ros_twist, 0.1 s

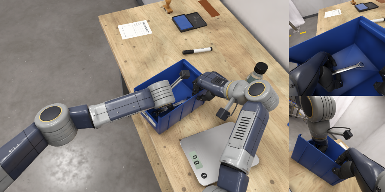R 691 -187 111, 12 28 -95, 39 87 31, 0, tips 15 37 124, 22 51 126, 5 51 124, -12 50 122, -27 53 109. L 671 -98 13, 16 -41 -90, -53 -80 27, 14, tips 17 -26 107, 18 -67 108, 6 -44 74, -10 -41 64, -22 -39 58. Camera 177 -226 797, 52 24 -82, 41 -91 -1

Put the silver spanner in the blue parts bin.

right_twist: {linear: {x: 0.000, y: 0.000, z: 0.000}, angular: {x: 0.00, y: 0.00, z: 0.00}}
right_gripper: {position: 0.000}
right_thumb: {thumb_x: 0.000, thumb_y: 0.000, thumb_z: 0.000}
right_index: {index_x: 0.000, index_y: 0.000, index_z: 0.000}
right_middle: {middle_x: 0.000, middle_y: 0.000, middle_z: 0.000}
right_ring: {ring_x: 0.000, ring_y: 0.000, ring_z: 0.000}
right_little: {little_x: 0.000, little_y: 0.000, little_z: 0.000}
left_twist: {linear: {x: -0.009, y: 0.010, z: 0.118}, angular: {x: 0.00, y: 0.00, z: 0.00}}
left_gripper: {position: 0.014}
left_thumb: {thumb_x: 0.000, thumb_y: 0.000, thumb_z: 0.000}
left_index: {index_x: 0.000, index_y: 0.000, index_z: 0.000}
left_middle: {middle_x: 0.000, middle_y: 0.000, middle_z: 0.000}
left_ring: {ring_x: 0.000, ring_y: 0.000, ring_z: 0.000}
left_little: {little_x: 0.000, little_y: 0.000, little_z: 0.000}
